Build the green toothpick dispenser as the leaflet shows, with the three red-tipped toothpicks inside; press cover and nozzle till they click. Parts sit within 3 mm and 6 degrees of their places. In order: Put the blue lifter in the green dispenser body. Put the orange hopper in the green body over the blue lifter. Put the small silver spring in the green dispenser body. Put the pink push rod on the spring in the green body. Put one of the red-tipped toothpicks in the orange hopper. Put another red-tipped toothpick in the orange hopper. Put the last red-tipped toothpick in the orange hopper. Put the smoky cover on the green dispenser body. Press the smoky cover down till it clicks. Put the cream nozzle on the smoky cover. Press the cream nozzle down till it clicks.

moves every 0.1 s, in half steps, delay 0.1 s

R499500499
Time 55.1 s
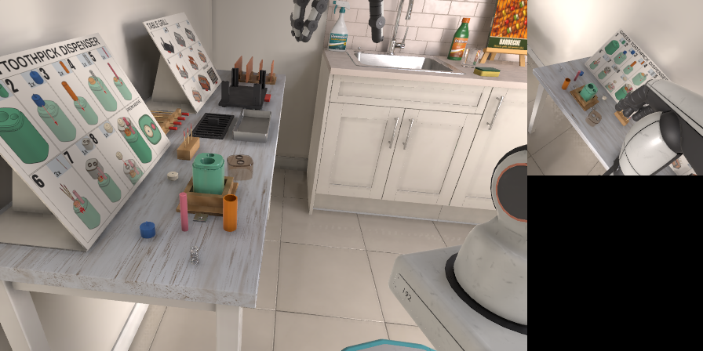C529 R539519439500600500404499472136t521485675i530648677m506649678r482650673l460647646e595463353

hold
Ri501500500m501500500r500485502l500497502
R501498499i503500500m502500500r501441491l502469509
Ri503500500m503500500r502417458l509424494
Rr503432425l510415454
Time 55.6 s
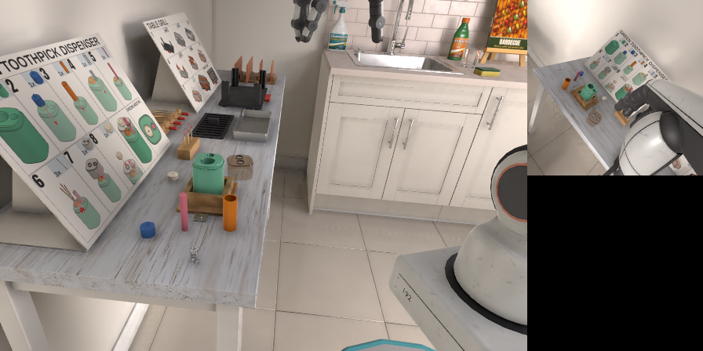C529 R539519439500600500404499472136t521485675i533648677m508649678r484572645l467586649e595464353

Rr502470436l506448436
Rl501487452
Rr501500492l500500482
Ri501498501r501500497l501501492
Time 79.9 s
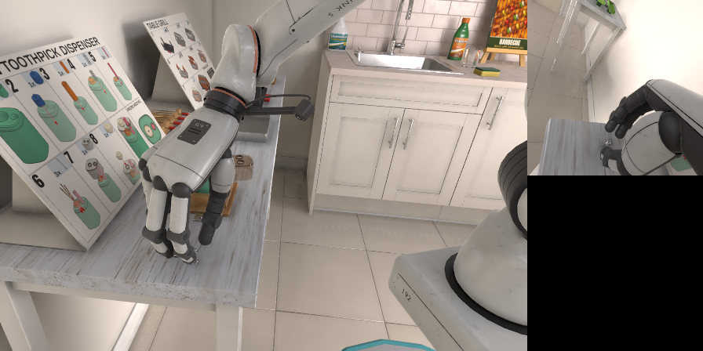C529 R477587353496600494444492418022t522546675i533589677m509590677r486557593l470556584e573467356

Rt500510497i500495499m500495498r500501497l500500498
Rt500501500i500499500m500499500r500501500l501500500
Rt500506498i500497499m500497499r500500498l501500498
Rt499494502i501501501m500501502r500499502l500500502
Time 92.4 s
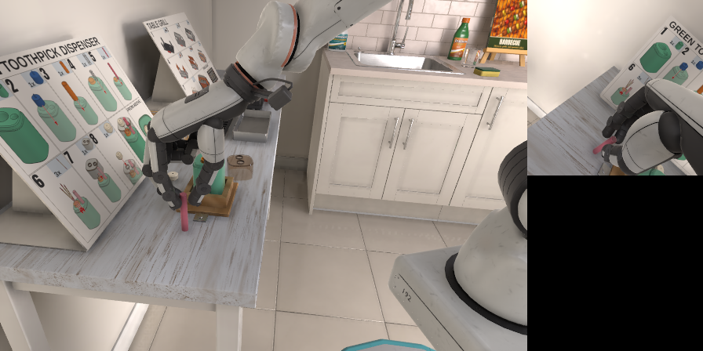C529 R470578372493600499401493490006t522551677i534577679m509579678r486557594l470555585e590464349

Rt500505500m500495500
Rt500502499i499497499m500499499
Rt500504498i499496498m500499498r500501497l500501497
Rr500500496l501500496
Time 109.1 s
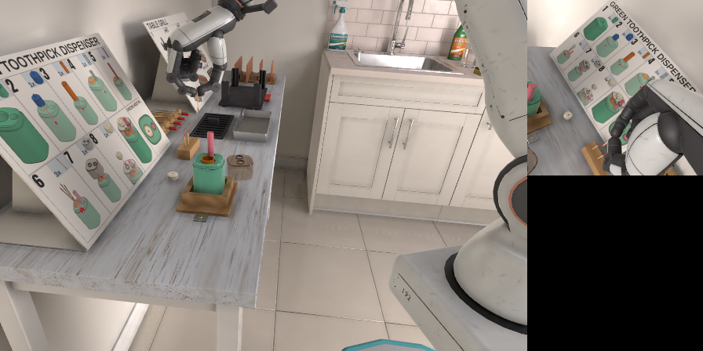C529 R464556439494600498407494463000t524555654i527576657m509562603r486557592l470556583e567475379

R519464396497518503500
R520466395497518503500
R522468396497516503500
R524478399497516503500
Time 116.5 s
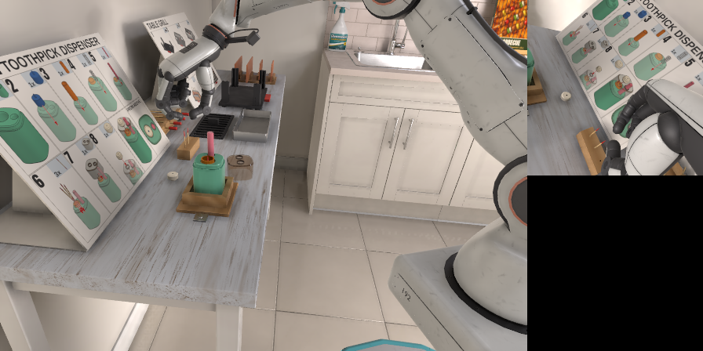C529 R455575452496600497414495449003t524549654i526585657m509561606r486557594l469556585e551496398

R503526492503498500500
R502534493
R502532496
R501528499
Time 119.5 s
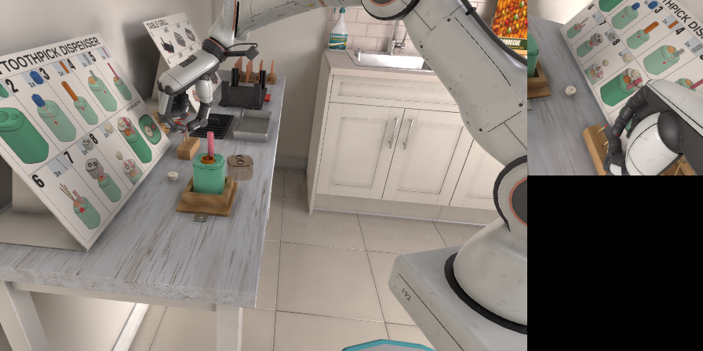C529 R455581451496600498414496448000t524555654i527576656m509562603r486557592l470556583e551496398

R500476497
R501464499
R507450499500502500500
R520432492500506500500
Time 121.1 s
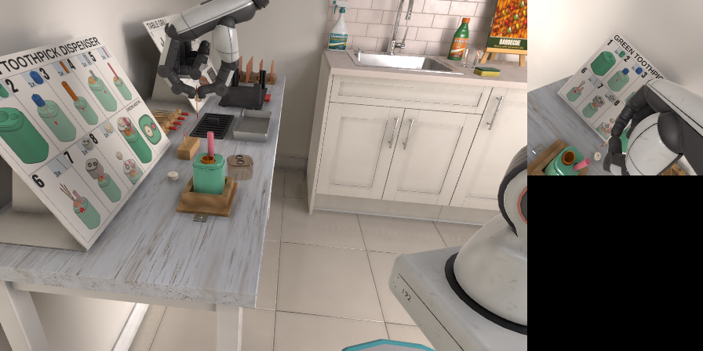C529 R472547402489599498402488486000t524555654i527576656m509562603r486557592l470556583e590464351

R528548472500508500500
R517554492
R507544499
R503526500
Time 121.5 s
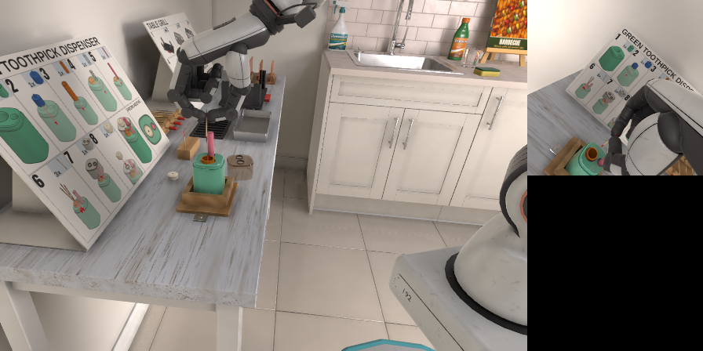C529 R475558398488599498401488490000t524555654i527576656m509562603r486557592l470556583e593463349

hold
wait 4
R500500500
hold
R500500500
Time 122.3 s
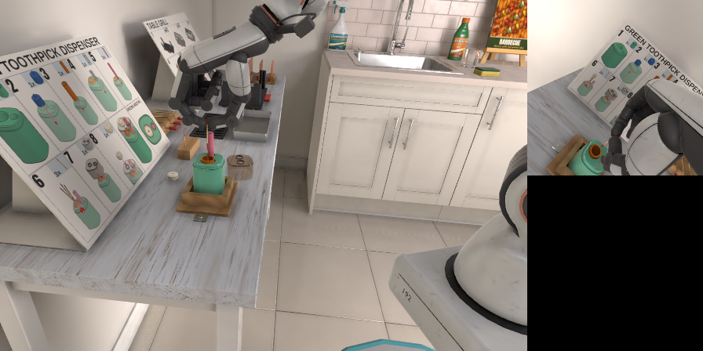C529 R475559398489599498401488490000t524555654i527576656m509562603r486557592l470556583e593463349

R500500500
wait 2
R500504500
R500512500
R501516499
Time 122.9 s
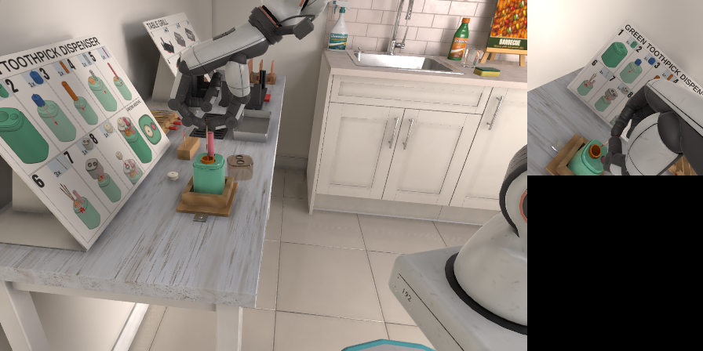C529 R475560398489599498401489489000t524555654i527576656m509562603r486557592l470556583e592463350

R501516499
R499520499
R497528497
R497530497
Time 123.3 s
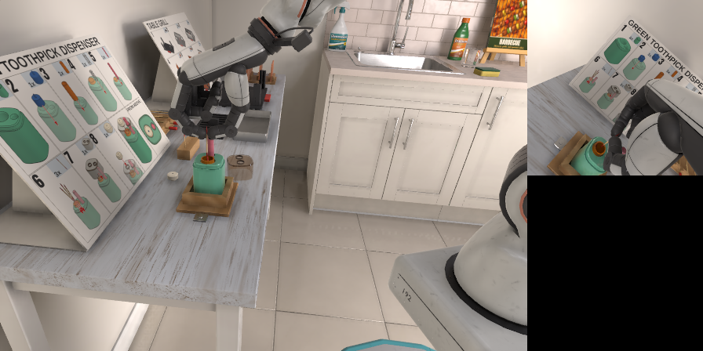C529 R475565398489599498401489490000t524555654i527576656m509562603r486557592l470556583e590464351

R499526499500500500500
R499516499
hold
hold
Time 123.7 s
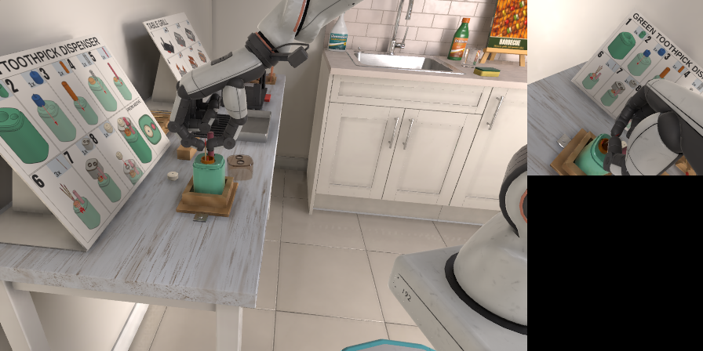C529 R474569398489599498401489490000t524555654i527576656m509562603r486557592l470556583e589464352

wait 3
Rt500499500i500501500
Rt500498500i500502500
Rt500497500i500503500
Rt500496500i499505500
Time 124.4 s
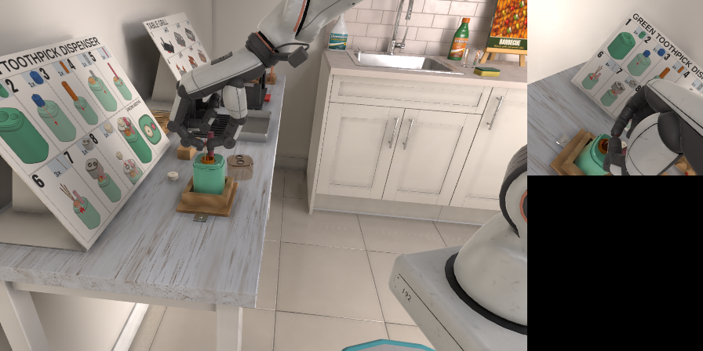C529 R474569398489599498401489490000t524554654i527578656m509562603r486557592l470556583e589464352

Rt500496500i499506500m500500502r500500501l500500501
Rt500497500i499505500r500500502
Rm500500502l500500502
hold
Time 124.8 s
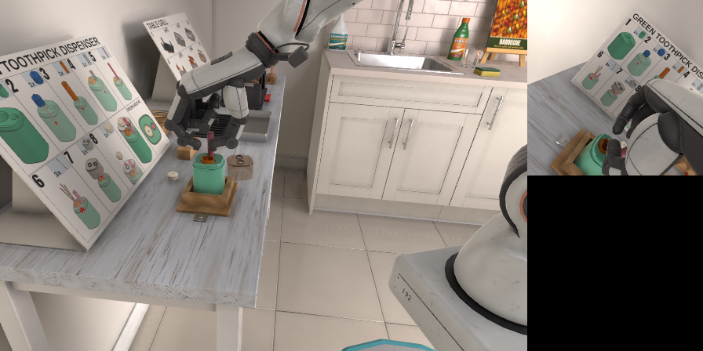C529 R474569398489599498401489490002t524549654i526584656m509562605r486557593l470556584e589464352

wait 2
R501496499
R501482499
R500464500
R497448506500498500500
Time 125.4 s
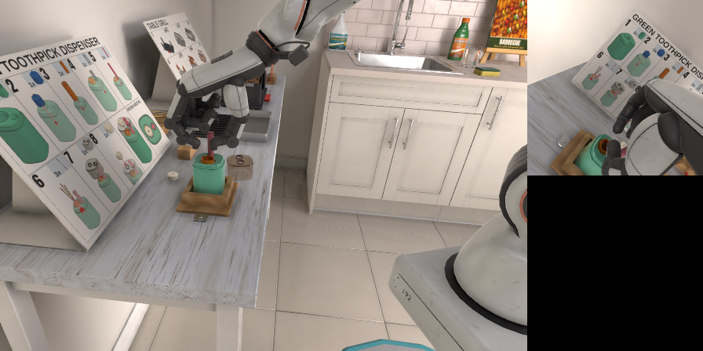C529 R474566398489599498401488490003t524549654i526585656m509561605r486557594l470556585e590464351

R494444517499494499500
R484452542500488497500
R474470567500480497500
R464492585500472497500
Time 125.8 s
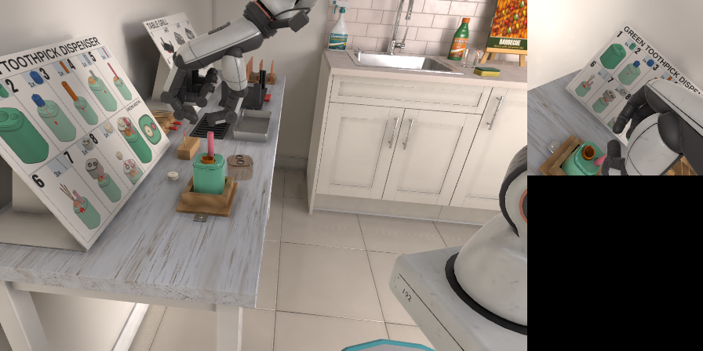C529 R472556404490599498402490483003t524549654i526585656m509561605r486557594l470556585e585465356

R460508596502470496500
R460516599502470496500
R460520599500470497500
R462526592500472497500
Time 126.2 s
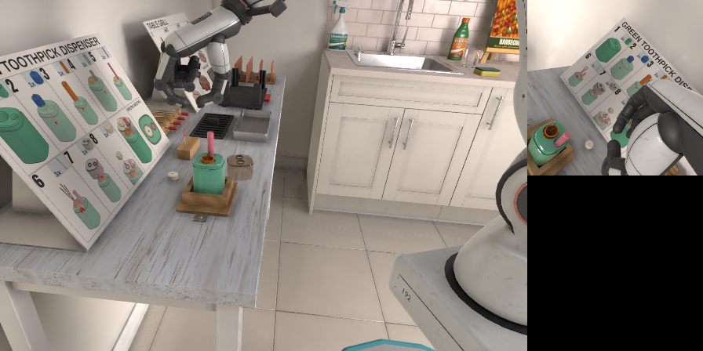C529 R463557424494600497408493461003t524549654i526585656m509562605r486557594l470556585e566475377

R465530583503474497500
R471542569504478499500
R479556551503484500500
R489560532503490500500
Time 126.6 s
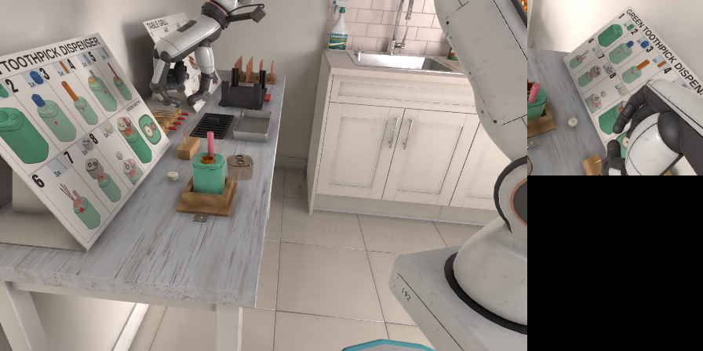C529 R456568443497600497418495443003t524549654i526585656m509562605r486557594l470556585e553491393

R495552513501496501500
R500530500
hold
hold
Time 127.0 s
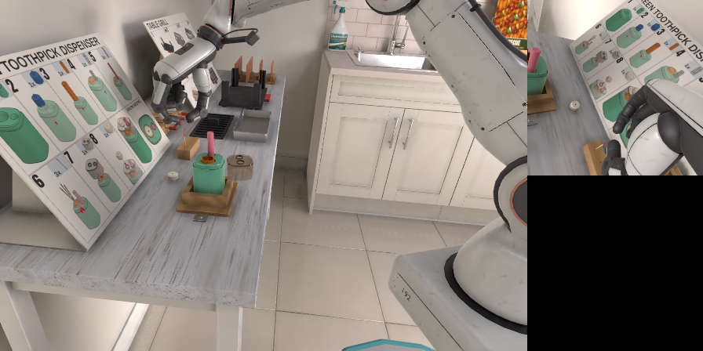C529 R455576444497600497419495441003t524549654i526585656m509562605r486557594l470556585e551495396

hold
hold
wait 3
R500510497
R500526497
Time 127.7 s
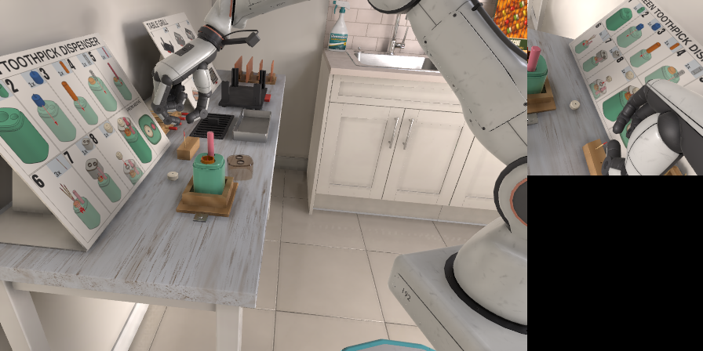C529 R455575444496600497419495442003t524549654i526585656m509562605r486557594l470556585e551494396

R501536499
R501534499
R501528499501500499500
R503520497
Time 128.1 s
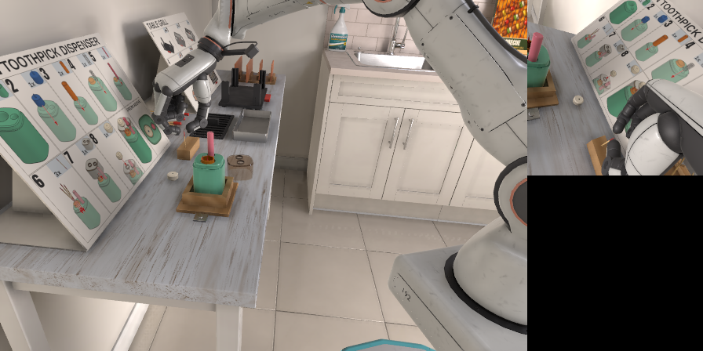C529 R455583444496600497419495441003t524549654i526585656m509562605r486557594l470556585e550496397

R503508497
hold
hold
R499498499t501504500i500498500
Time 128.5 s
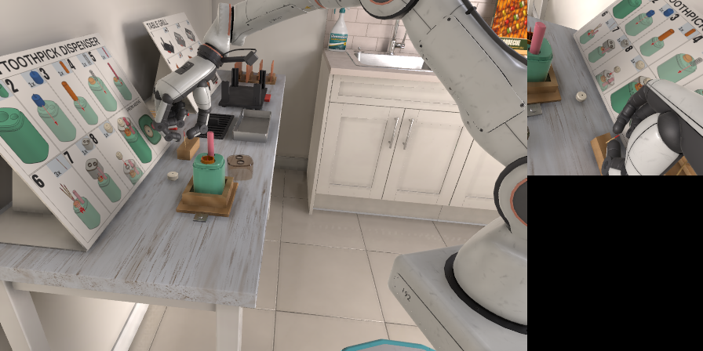C529 R455585444497600498419496441003t524549654i526585656m509562605r486557594l470556585e549496397

R496498496t500506500i500495500
hold
Rt500503500i500495500
Rt500502500i500495500
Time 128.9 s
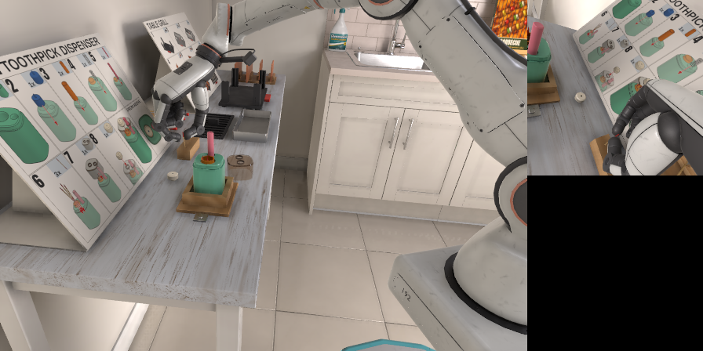C529 R454585444497600498419496441000t524555654i526580657m509561605r486557594l470556585e549496396

Rt500503500i500495500
Rt500503500i501495500
Rt500499500i500499499
Rm500501500r500500499l501500499
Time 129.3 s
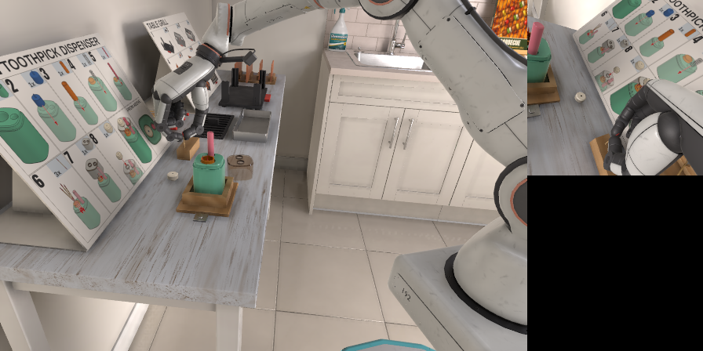C529 R454585444497600498419496441000t524556655i526577657m509561605r486557594l470556585e549496396

Rm500501499l501500498
Rt500501500i500499500m500500498r500500498
Rl500500499
R501496499
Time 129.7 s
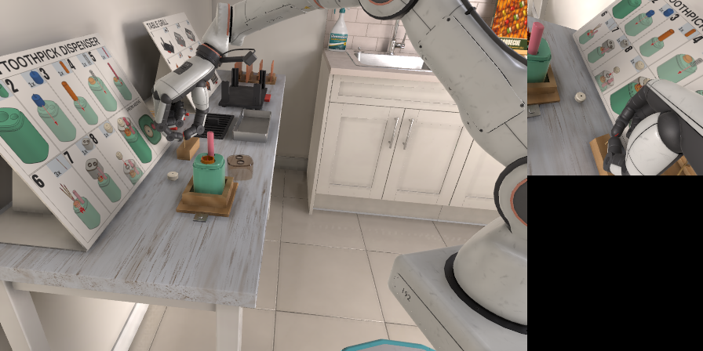C529 R454585444497600498419496441000t524555655i526576657m509562603r486557592l470556583e549496396

R501490499
R501482499
R501478499
R501478499
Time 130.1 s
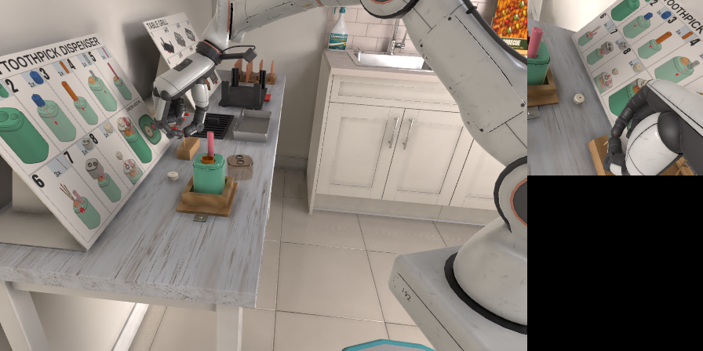C529 R454582444497600498419496441000t524555655i526576657m509562603r486557592l470556583e550496396

R501478499
R500476497
R502464496
R505450490499502501500
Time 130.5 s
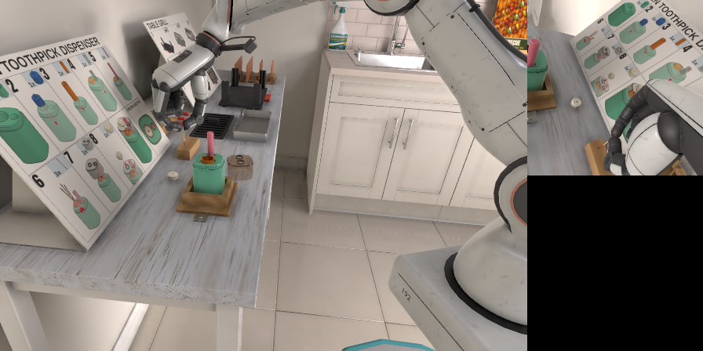C529 R454575443497600497419496442000t524555655i526576657m509562603r486557592l470556583e550494395

R513432469499510501500
R519426447499516501500
R525428426497520503500
R531442418497524503500
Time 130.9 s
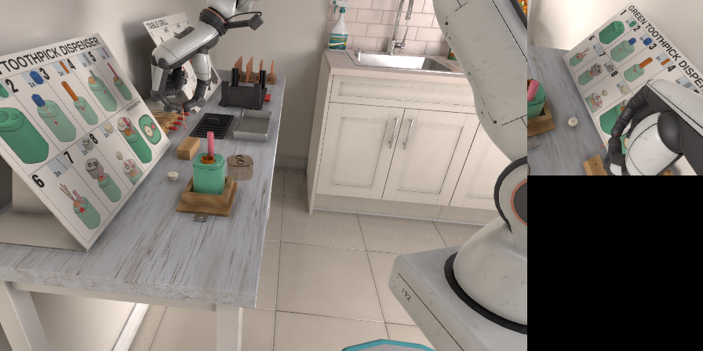C529 R457562433495600496413494451000t524555655i526576657m509562603r486557592l470556583e559481384

R531448412497526503500
R534450407497528503500
R534454407497528503500
R535458408497526503500
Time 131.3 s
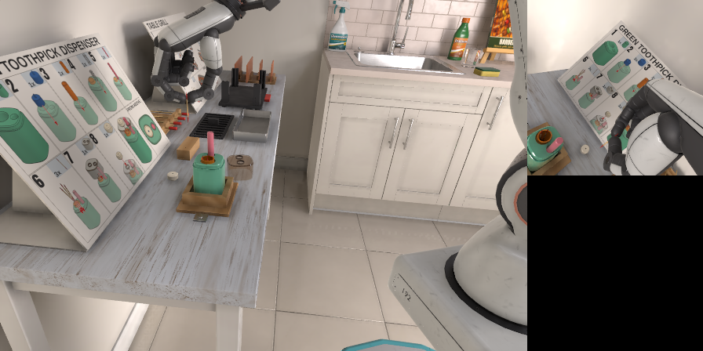C529 R464552414491600496405491471000t524555655i526576657m509562603r486557592l470556583e576468365

R539470415497524503500
R543488426500524503500
R540516452501518501500
R534540477500510500500
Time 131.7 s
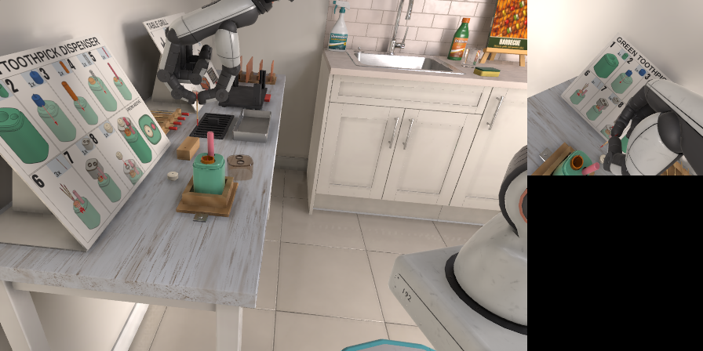C529 R473549399488599498401488488000t524555655i526576657m509562603r486557592l470556583e592463350

R522550494499506499500
R507544499
R500526500
R500508500
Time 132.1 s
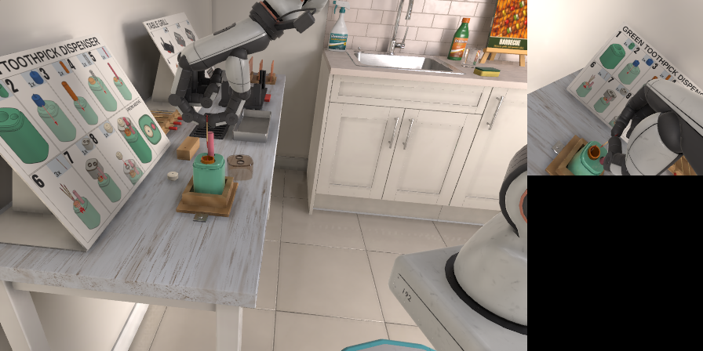C529 R475558398489599497401489490000t524555655i526576657m509562603r486557592l470556583e593463349

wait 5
R500500500
hold
hold
hold
R501504501
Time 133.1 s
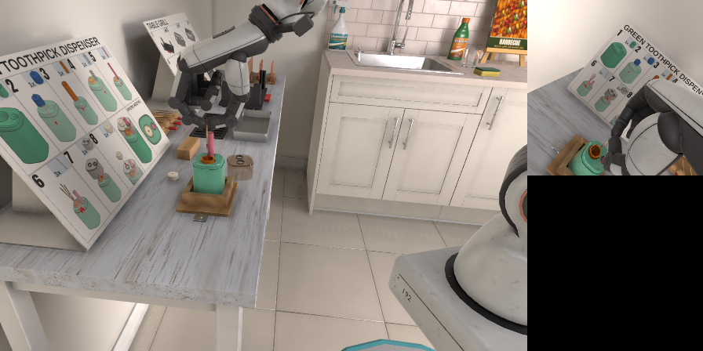C529 R475559398489599497401489490000t524555655i526576657m509562603r486557592l470556583e592463350

R501510501
R500514500
R501516499
R503520497
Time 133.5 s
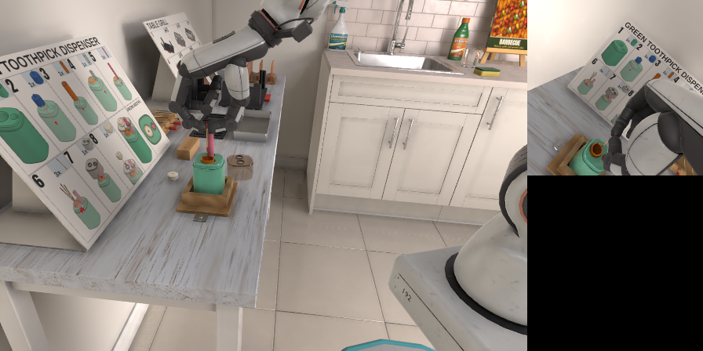C529 R475561398489599497401489490000t524555655i526576657m509562603r486557592l470556583e591463350

R504526496
R504528496
R504526496
R504516499
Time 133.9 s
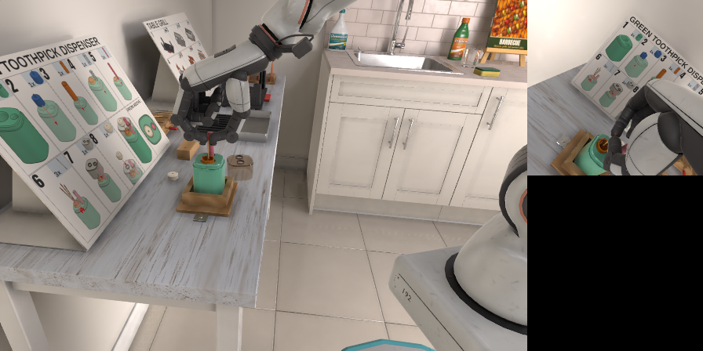C529 R476567398489599497401489490000t524555655i526576657m509562603r486557592l470556583e590464351

hold
hold
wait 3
Rt500499500i500501500
Rt500498500i500502500
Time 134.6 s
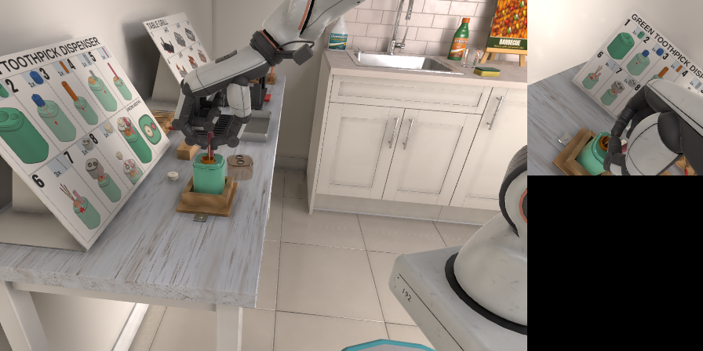C529 R476568398489599497401489490000t524555655i526577657m509562603r486557592l470556583e590464351

Rt500497500i500503500
Rt500496500i499505500
Rt500495500i499507500m500500501r500500501l500500501
Ri499505500m500500502r500500502
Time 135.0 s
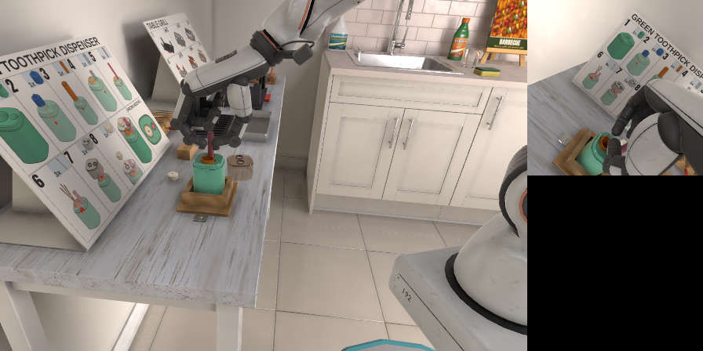C529 R476568398489599497401489490000t524551655i526582657m509561603r486557592l470556583e590464351

Rl500500501
hold
Rm500500501l501500501
hold
R500490500
R500472500
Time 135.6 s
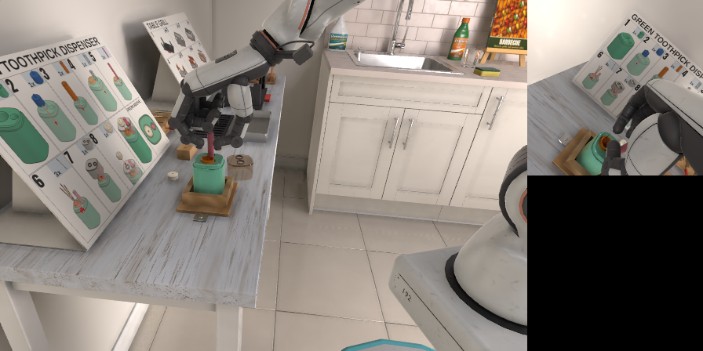C529 R476568398489599497401489490003t524548655i525585657m509561605r486557594l470556585e590464351

R503454503
R505444509501498499500
R510448520
R517464533500498497500
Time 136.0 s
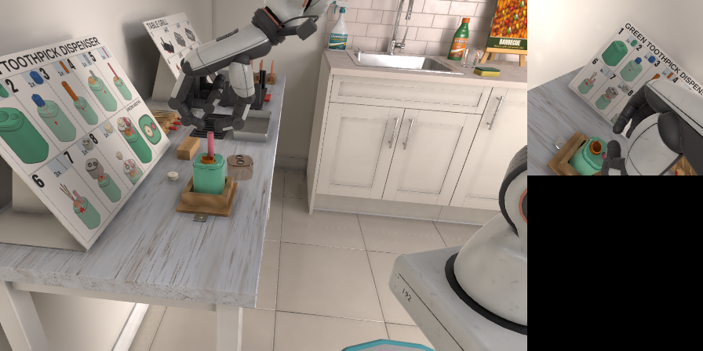C529 R477557400489599498401489489003t524548655i525585657m509561605r486557594l470556585e593463349

R517482533499498496500
R509494516500498497500
R503500503
hold
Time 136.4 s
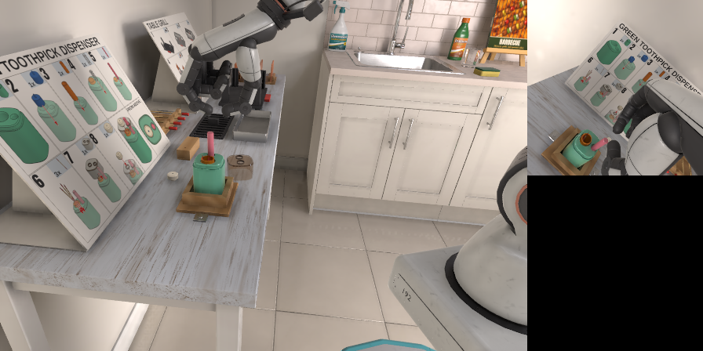C529 R480555405491600498401491488003t524548655i525585657m509561605r486557594l470556585e592463350

hold
Rt501499501i500502502m500500501
Rt501490510i498515514m499501513
Rt500471521i501538522m497520548
Rt499453520i506553516m496560566
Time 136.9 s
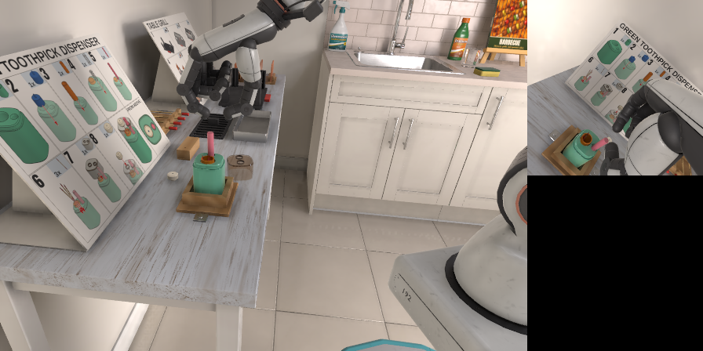C529 R480555405491600498401491488026t525536667i524604673m508563626r486557594l470556585e592463350

Rt499449508i505542504m498579552
Rt497466499i507519499m503563521
Ri505509498m504532502
hold
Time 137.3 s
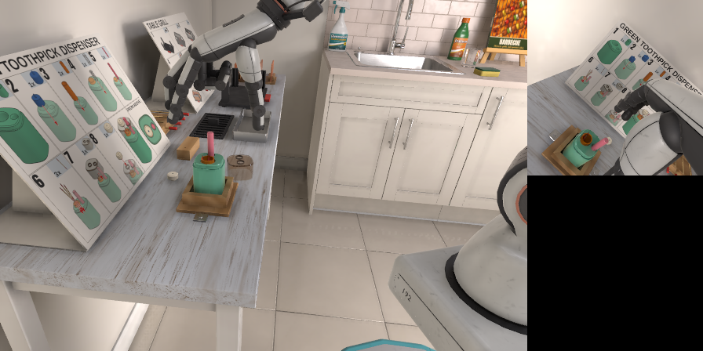C529 R480555405491600498401491488136t521485675i533647678m509647678r486557594l470556585e592463350

hold
hold
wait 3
R504498516t500507502i500498501m500496501
R508498533500498497500t500512501i500492501m500491500
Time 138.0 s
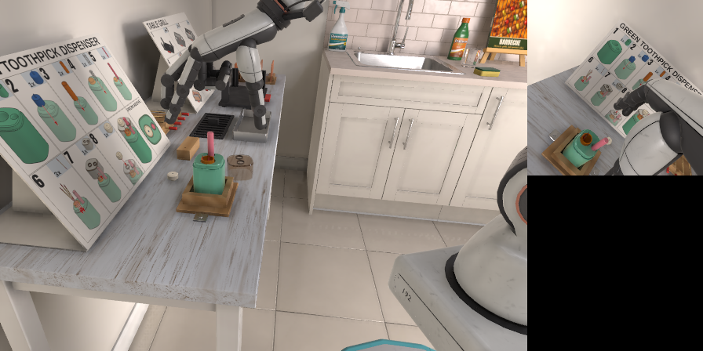C529 R480555406491600498401491488136t521486676i534648677m509648678r486557594l470556585e592463351

R514500542500496497500t500515501i500488501m500487500
R515502543500496497500t500511500i500488500m500488500
R518506540500496497500t500510500i500489500m500487501
R524512538502496496500t500512500i500489500m500488500
